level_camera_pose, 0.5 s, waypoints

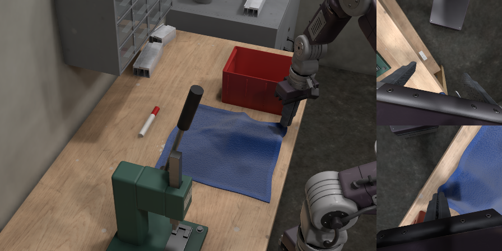R 304 984 1145, -9 100 3, -88 -7 -47, 2. L 212 821 478, 0 100 0, 44 0 -90, 110. Camera 1031, 1 66 75, 100 -2 0
R576746536491600503412493453002 L553705370500600500544500410110

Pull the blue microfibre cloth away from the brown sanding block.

R570732519495600497443495418000 L553705369500600500544500410110
